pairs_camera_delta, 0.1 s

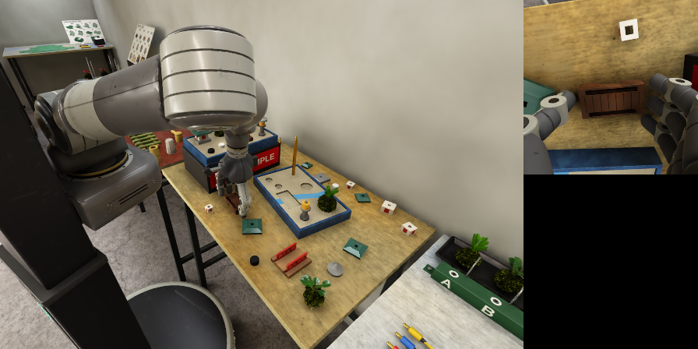R -83 80 863, -7 80 59, -43 -56 71, 94, tips 0 -59 176, 30 56 178, 0 59 178, -30 56 178. Base. Camera 581, 0 -83 -56

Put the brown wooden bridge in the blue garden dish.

position x=+0 y=-4 z=-3 grip=-1 thumb thumb_x=+0 thumb_y=-1 thumb_z=+0 index index_x=+0 index_y=+0 index_z=+0 middle middle_x=+0 middle_y=-1 middle_z=+0 ring ring_x=+0 ring_y=+1 ring_z=+0 | base forward=+0 left=+0 turn_left=+0.0
